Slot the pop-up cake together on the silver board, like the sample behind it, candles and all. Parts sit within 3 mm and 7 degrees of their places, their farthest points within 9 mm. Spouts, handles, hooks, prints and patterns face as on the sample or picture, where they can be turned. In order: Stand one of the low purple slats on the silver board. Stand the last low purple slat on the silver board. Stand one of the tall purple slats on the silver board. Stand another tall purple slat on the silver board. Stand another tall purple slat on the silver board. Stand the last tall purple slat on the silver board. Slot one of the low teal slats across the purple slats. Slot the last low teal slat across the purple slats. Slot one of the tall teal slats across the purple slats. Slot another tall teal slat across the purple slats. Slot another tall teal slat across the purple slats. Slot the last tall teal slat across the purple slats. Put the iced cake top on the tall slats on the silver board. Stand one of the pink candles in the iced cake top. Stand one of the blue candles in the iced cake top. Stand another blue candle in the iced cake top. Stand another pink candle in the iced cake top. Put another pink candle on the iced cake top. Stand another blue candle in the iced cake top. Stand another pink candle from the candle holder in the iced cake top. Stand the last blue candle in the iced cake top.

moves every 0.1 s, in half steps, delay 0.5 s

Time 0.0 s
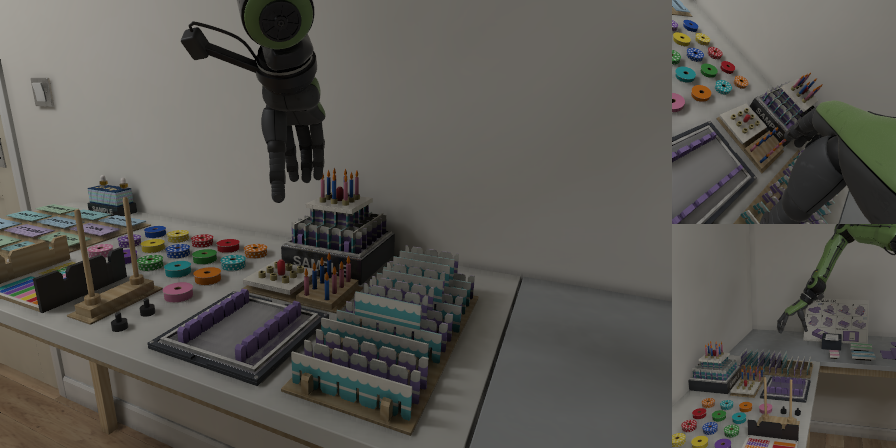C517 R484530395500600500513500599096t515488623i521606624m504606625r487607622e495423329

hold
B500500504
B500500515
B500500532
R498498504 B500500547
B500500559
B500500568
B500500574
R498500500 B500500575
B500500572
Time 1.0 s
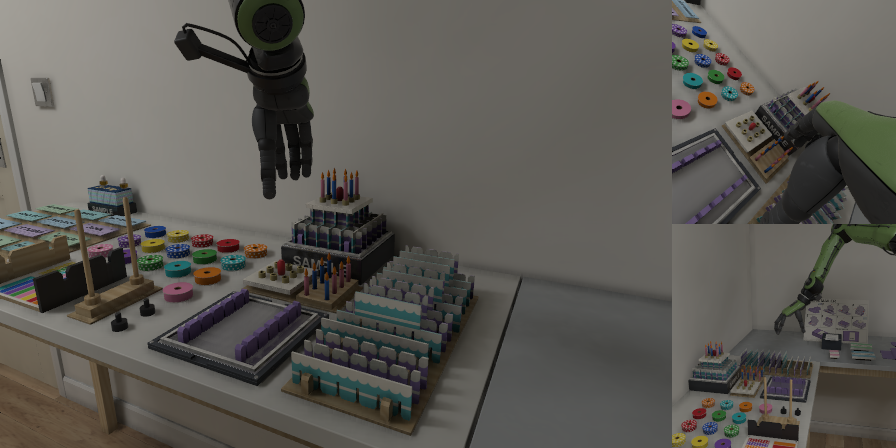C517 R479530401500600500507500600096t515488623i521606624m504606625r487607622e494423334

B500500567
B500500558
B500500546
B500500532
R502500498 B500500516
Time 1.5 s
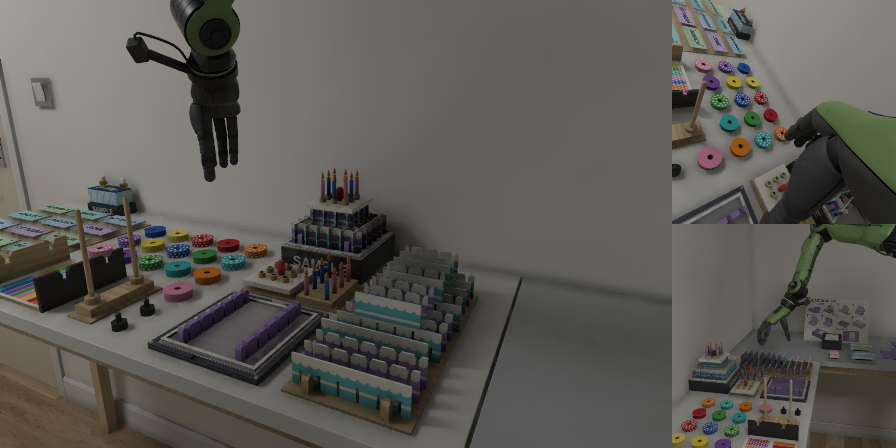C517 R449530426500600500482500598096t515488623i521606624m504606625r487607622e482422364

R504500497 B504500504
B515500499
B529500499
B542500499
B552500499
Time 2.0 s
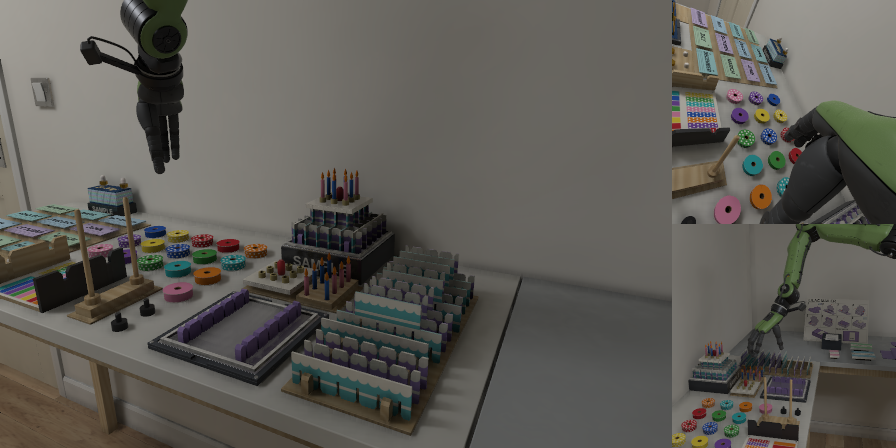C517 R426530438500600500465500594096t515488623i521606624m504606625r487607622e467422385

B560500500
B564500500
B565500500
B563500500
B558500500
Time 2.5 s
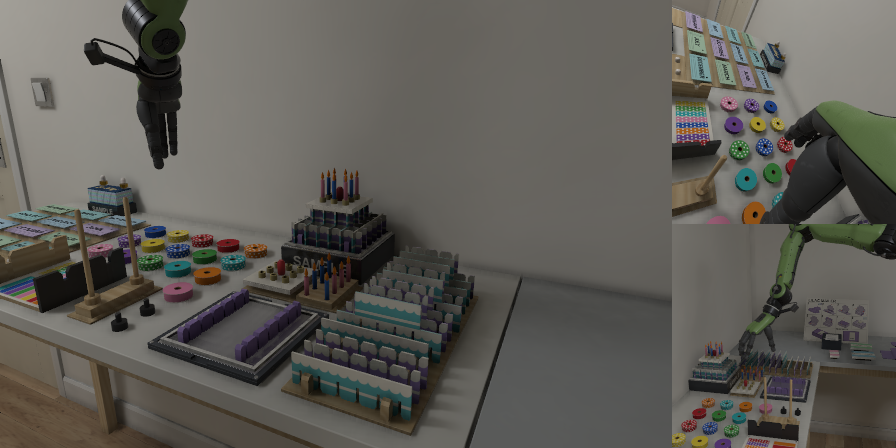C517 R423530449500600500465499594096t515488623i521606624m504606625r487607622e464423394

B550500500
B539500500
B526500500
B512500500
B503500496
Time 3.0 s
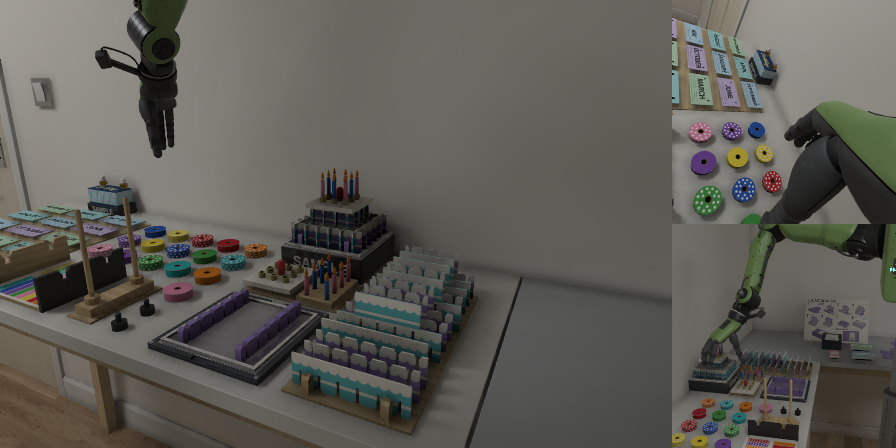C517 R411530481500600500465500594096t515488623i521606624m504606625r487607622e452423425

B499500486
B499500473
B500500461
R502502502 B500500451
B500500441
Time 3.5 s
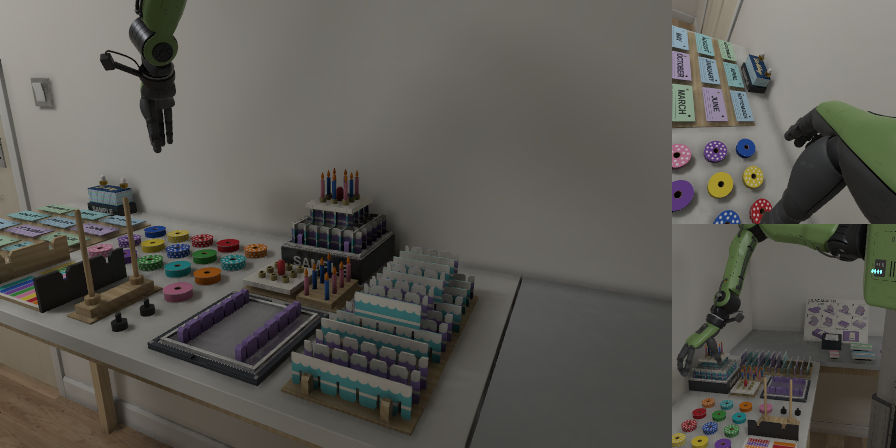C517 R405530496500600500465500594096t515488623i521606624m504606625r487607622e446423442

B500500433
B501500426
R501500496 B500500422
B500500419
R500500500 B500500419
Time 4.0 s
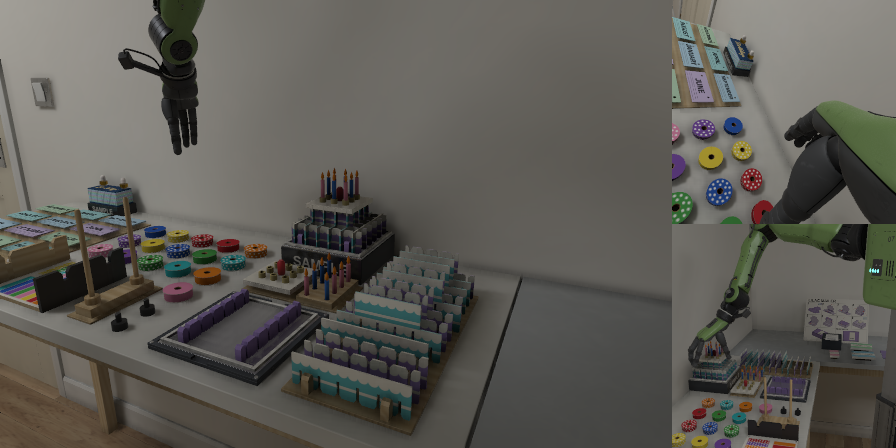C517 R422530487500600500477500597096t515488623i521606624m504606625r487607622e454423431

B500500419
B500500423
B500500428
B500500435
B500500443
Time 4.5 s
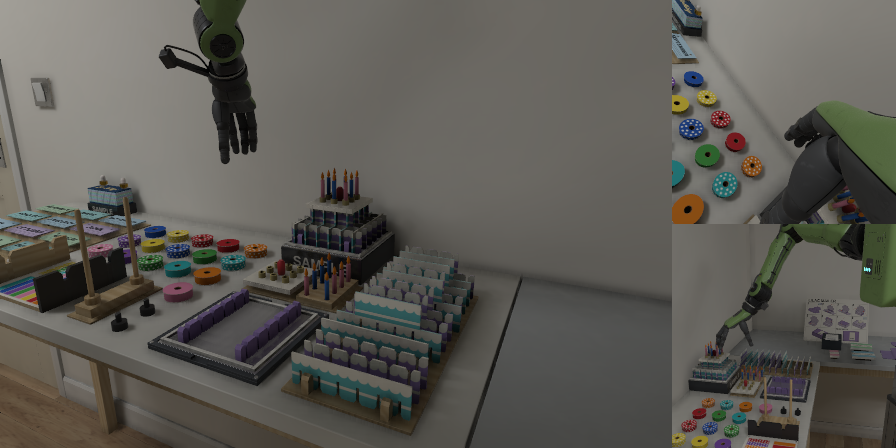C517 R455530461500600500504500600096t515488623i521606624m504606625r487607622e470423400

R498498502 B500500453
B500500464
R498498504 B500500476
B500500488
hold
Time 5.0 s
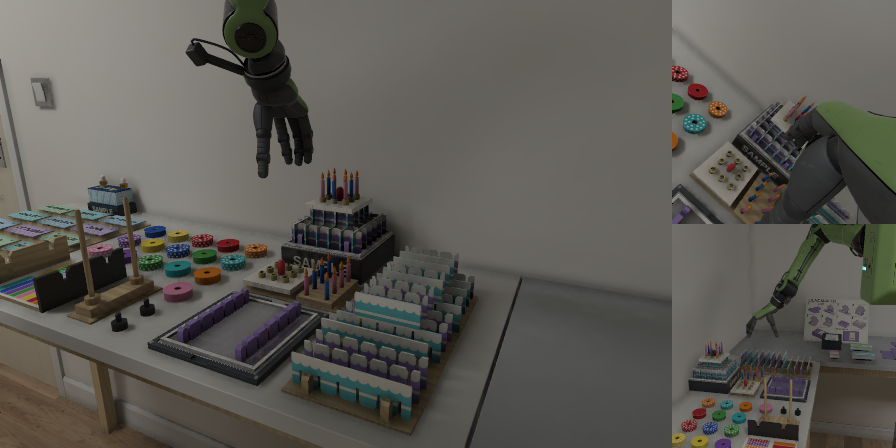C517 R478530429500600500530500595096t515488623i521606624m504606625r487607622e477423365

hold
R500500502
hold
hold
hold
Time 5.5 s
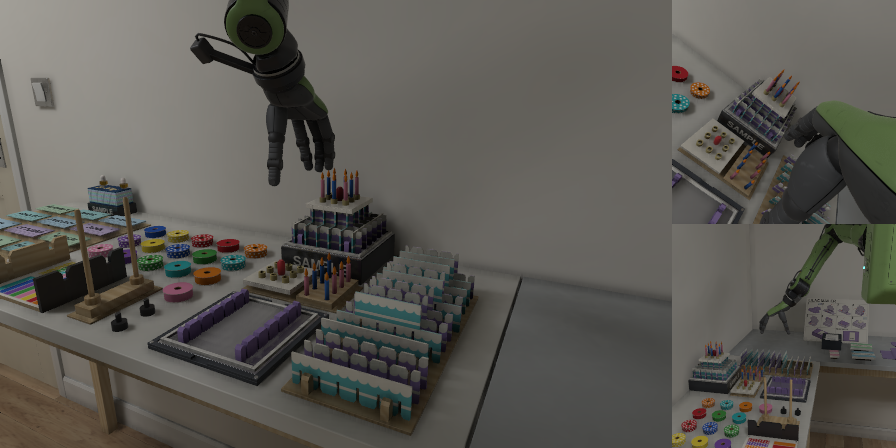C517 R484530416500600500539500592096t515488623i521606624m504606625r487607622e477423350

Rm500497500
Ri498500500m500480498r500487501
Ri496500500m500453483r500460494
Ri495500500m502445459r502440468
Rm503463455r503452451
Ri498500500m502487469r503479455
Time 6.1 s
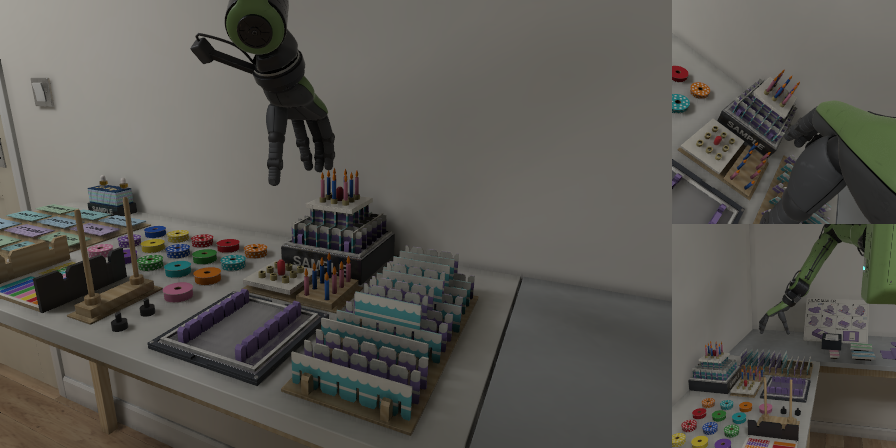C517 R484530416500600500539500592096t515488623i521606624m504606625r487607622e477423350

Rr501496476
Rr500500492
Rt500501500i500498500r500500498
R514508488500502500500t500510501i500490501r500500499
R534518470502504502500t500514501i500487501
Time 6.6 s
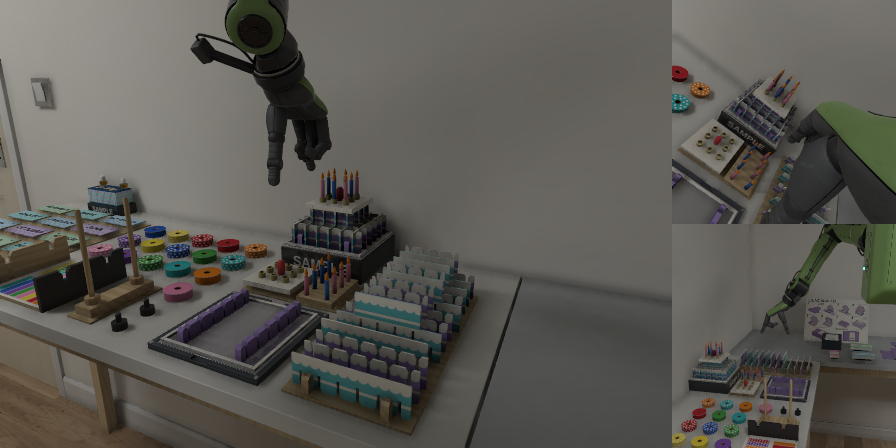C517 R484530416500600500539500592071t515488623i516604624m506544581r490541581e477423350

R551530450501504504500t500515501i500485501
R559538433501506504500t500513500i500486500
R559544421501508504500t500513500i500487500
R553544416501508504500t500513500i500488500
R543544413501506504500t500511500i500488500
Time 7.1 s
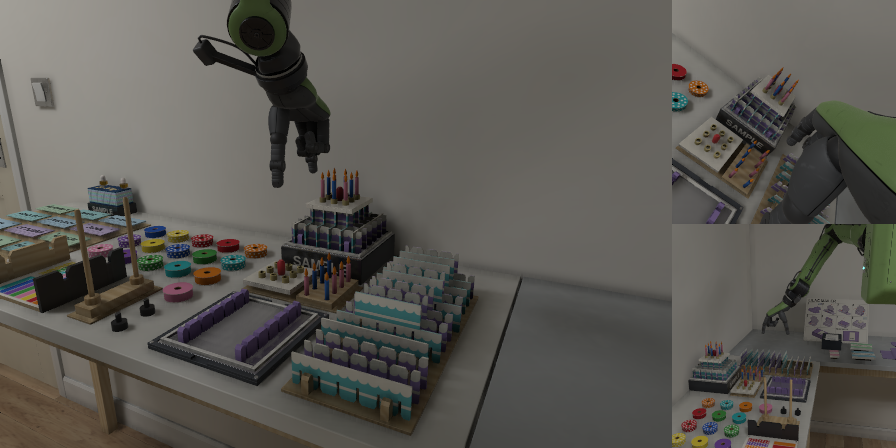C517 R486531415500600500540500592061t515494624i515598625m506544574r490540566e477423350

R536544410502506502500t500509500i500488500
R528544411502506502500t500509500i500488500
R519540416500506502500t500509500i500489500
R511534429500506502500t500510500i500495500
R507526444500504502500t500510500i501495500
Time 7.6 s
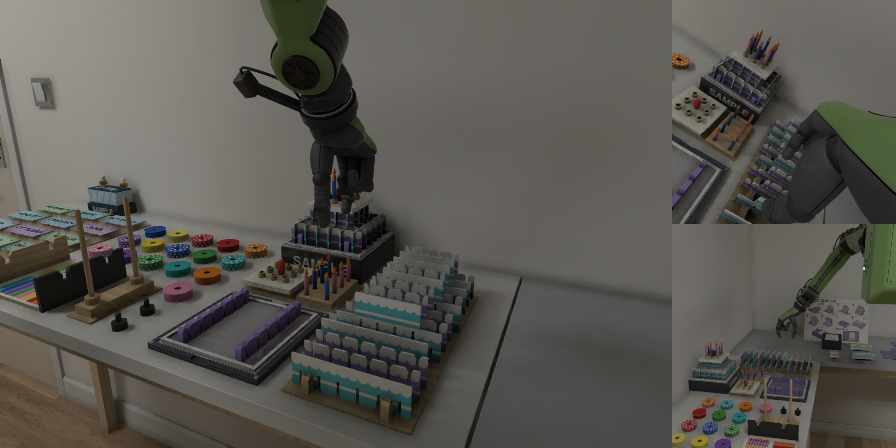C517 R500542396496600502545500589029t515516624i515576625m506544574r490540566e474435334

R502516466500502502500t500505498i501493498m500500499r500500499
R500506486t500499500i500499500m499500500r499500500
Rt500504499i500497499m499500500r499500500
Rt501516495i502487495m500500498r500500498
Rt500499501i500501501m501500500r501500500
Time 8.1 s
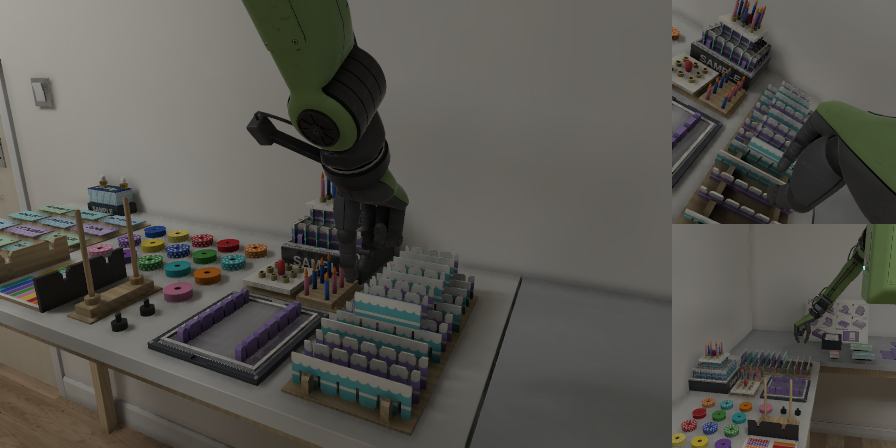C517 R506552375493600504550500587007t515530625i516561626m506544574r490540566e468446320

Rt500501500i500501500
R500502500t500495502i499505502m500500501
R500510500t500499501i499503501e500512500
R500526500e500528500
R500544500e497544496
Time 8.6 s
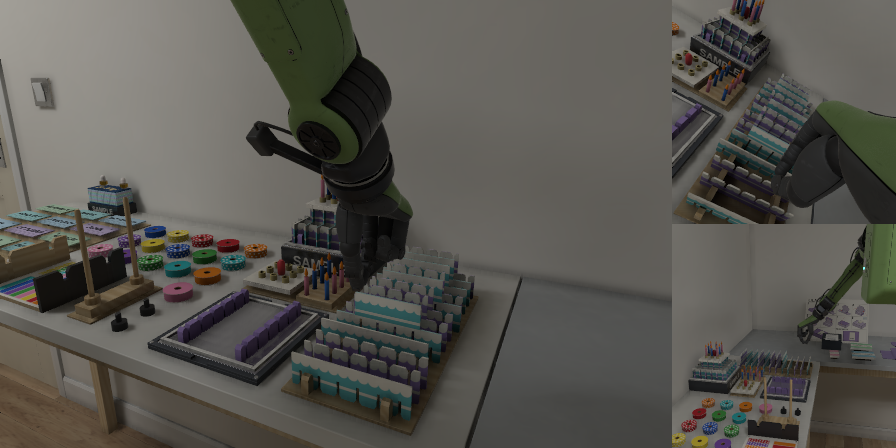C517 R506553372493600503550501586000t516540622i517551623m506544573r490540565e467448318

R502556502e495556493
R502560502e493558491
R502554502e497552496
R502550502e498548498
R503550504e500546500
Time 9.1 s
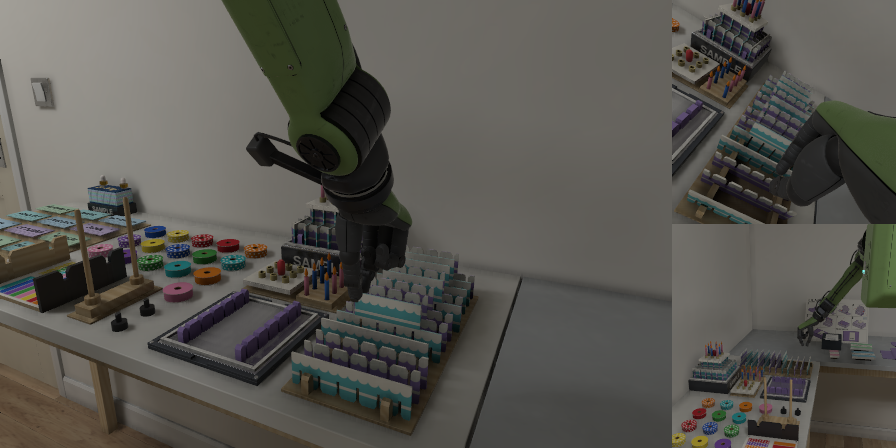C517 R506557372493600503550501586000t515536625i516557625m506544574r490540566e467450318

R501546504e502544502
R502534502e505532507
hold
hold
hold
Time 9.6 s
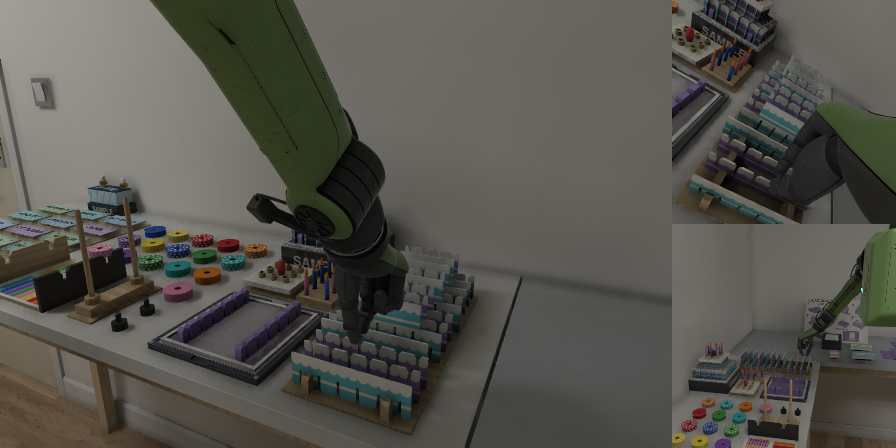C517 R506570371494600504551500586000t515536625i516557625m506544574r490540566e466464317

hold
hold
R499508508503504492500
R496516516504506484500
R495524511507508481500
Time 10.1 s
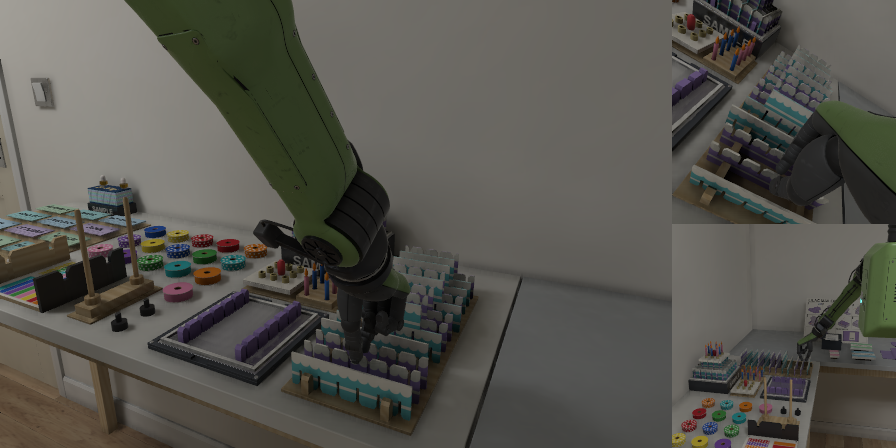C517 R506576372493600503550501586000t515536625i516557625m506544574r490540566e467471318

R496528503508506485500
R498522500507502491500
R500510500502500496500
hold
hold
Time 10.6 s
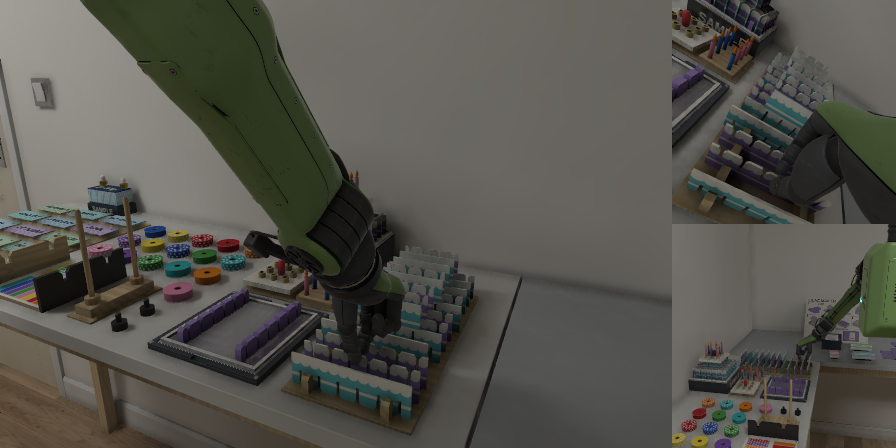C517 R506578374500600505553496585000t515536625i516557625m506544574r490540566e465474315

Rt500505500i501496500
R500498500t500506500
Rt500506500i501495500
Rt500502499i500498499
Rt500506497i500494497m500500498r500500498
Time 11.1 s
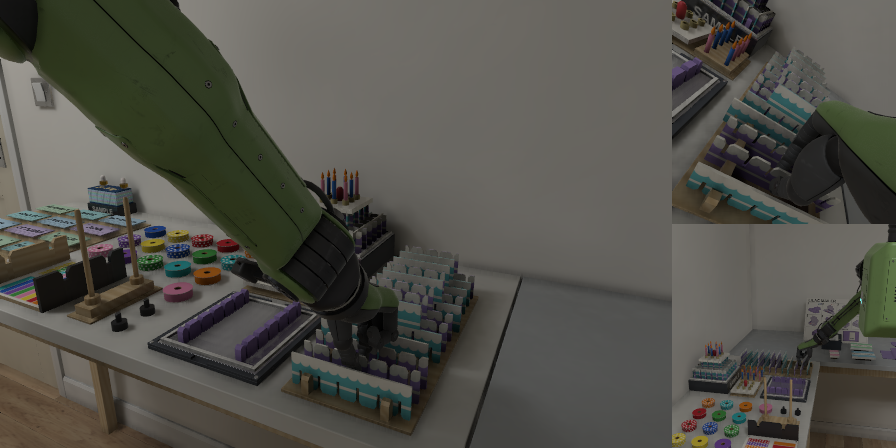C517 R506582374506599509554489584000t515536625i516557625m506544574r490540566e459483311

Rm500500497r500500497
Rt501507498i501494498m500500497
Ri501494499m500500497r500500497
Rm500500497r500500497
Rm500500497
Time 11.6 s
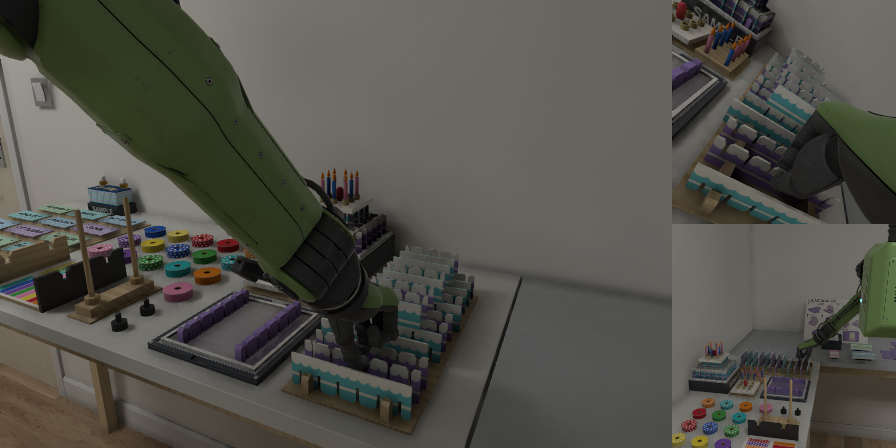C517 R506581374506599509554489584000t515539625i516554626m506544574r490540566e460482311

Rm500500497r500501498
hold
R500490500e500490500
R500474500e500474500
R498456500e504456502
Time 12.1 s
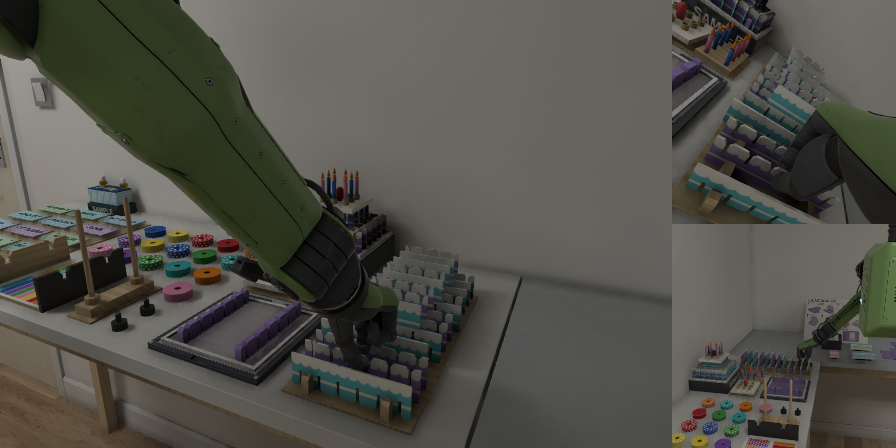C517 R506581374506599509554490584000t515540624i516554626m506544569r490540561e460482311

R498448500e504448502
R498450500e502450500
R498460500e494464497
R498478500e496480498
Re498494498
R500500500
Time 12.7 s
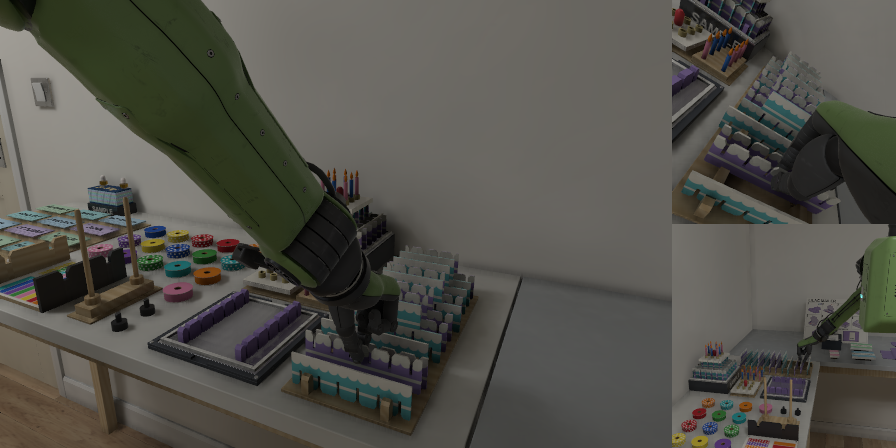C517 R506577374505599509554490584000t515540625i516553626m506544566r490541559e460478311

hold
hold
hold
R500492500e498496500
R500480500e498482500
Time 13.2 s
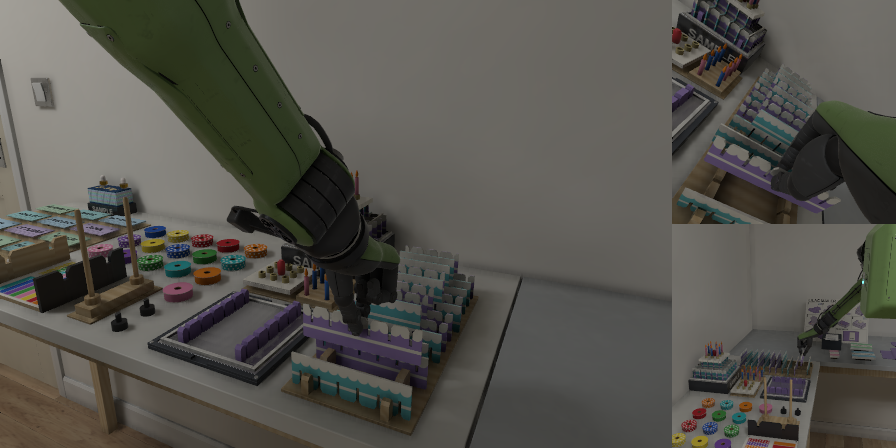C517 R506568374506599509554490584000t515540625i516553626m506544566r490541559e460470311

R500466500e498468500
R498460500e498462500
R498468500e498468500
Re498486500
R500498500
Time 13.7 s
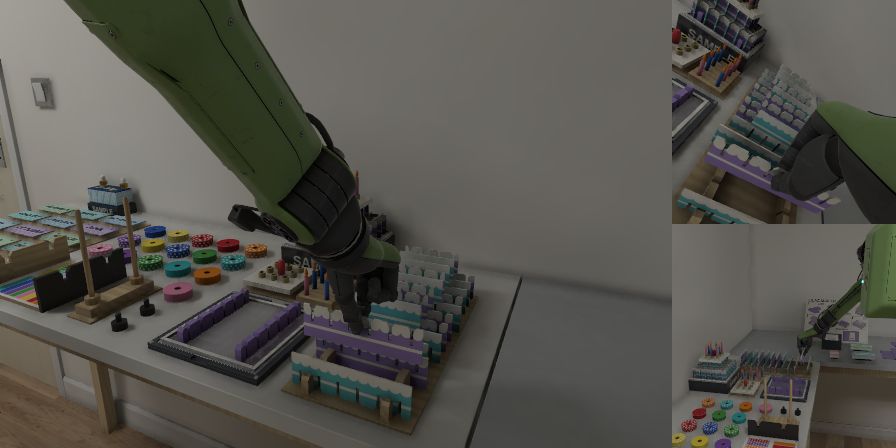C517 R506567374506599509554490584000t515540625i516553626m506544566r490541559e460469311

hold
hold
hold
R473512507
R444526511502500500500
